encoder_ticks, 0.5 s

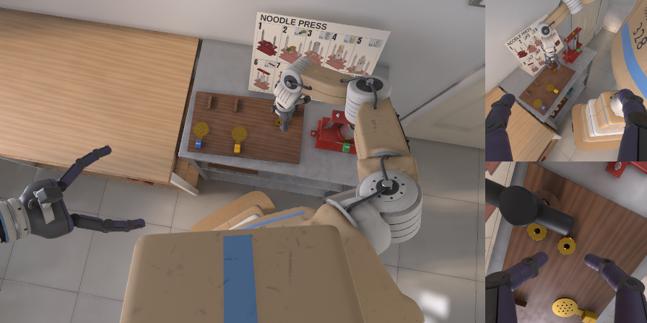R joints 50 39 -79 65 -62 -20 -56, 374 -360 850, 0 0 -100, -96 28 0, 46, tips 0 -31 146, 0 31 147. L joints 100 53 -58 128 -61 34 -172, 289 97 1364, -3 -77 -64, -100 5 -1, 126, tips 0 75 146, 0 -74 147. Torso joints 688. Base. Camera 122 -62 1921, 17 -9 -98, -51 -86 0
2621,2490,1147,2787,1343,1815,1415,46,0,-31,146,0,31,147,3182,2646,1384,3499,1355,2436,96,126,0,75,146,0,-74,147,688,0,0,2048

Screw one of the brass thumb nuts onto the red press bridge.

2588,2428,1118,2646,1428,1854,1336,46,0,-31,146,0,31,146,3182,2646,1385,3499,1355,2436,96,126,0,75,146,0,-74,147,688,0,0,2048
